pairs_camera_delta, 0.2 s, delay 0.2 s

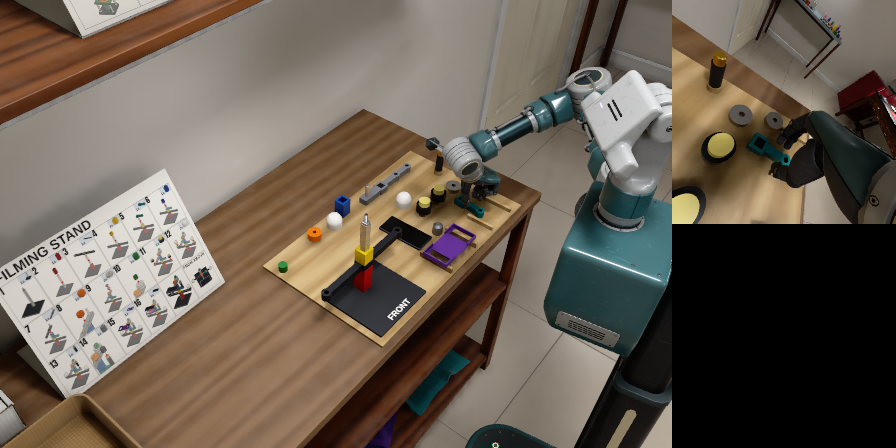R 348 -65 1713, -1 73 69, 73 -46 50, 28, tips 15 25 124, 24 68 125, 7 68 125, -10 40 66, -21 39 60. Base. Camera 1179, 1 -73 -69

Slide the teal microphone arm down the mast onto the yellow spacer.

position x=+5 y=-1 z=+5 rotation rx=-0.2 ry=+1.4 rz=+0.9 grip=+1 thumb thumb_x=+0 thumb_y=+0 thumb_z=+0 index index_x=+0 index_y=+0 index_z=+0 middle middle_x=+0 middle_y=+1 middle_z=+1 ring ring_x=+0 ring_y=+0 ring_z=+0 little little_x=+0 little_y=+0 little_z=+0 | base forward=+0 left=+0 turn_left=+0.0
